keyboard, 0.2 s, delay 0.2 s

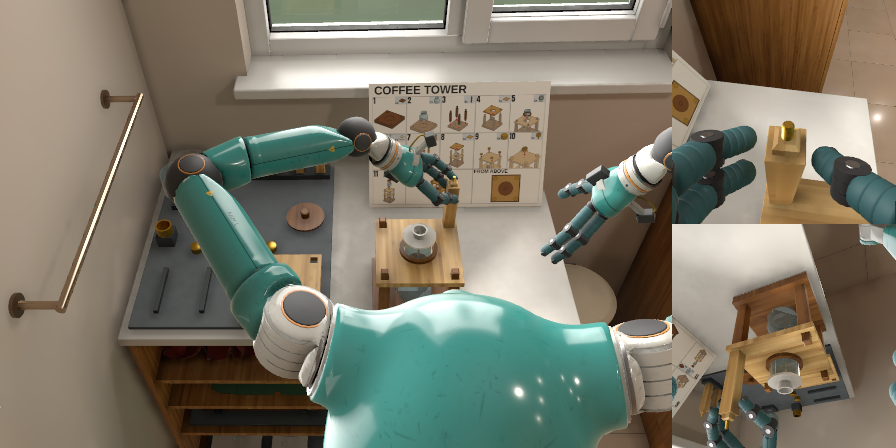R 354 838 764, -51 84 19, -35 0 -94, 126, tips 0 -75 146, 12 74 147, -12 74 147. L 189 908 921, 77 63 5, 7 0 -100, 33, tips 0 26 145, 12 -25 147, -12 -25 146. Base. Camera 1971, -3 74 68, 100 4 0

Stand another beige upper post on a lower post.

L> a15 r7 w3 q3
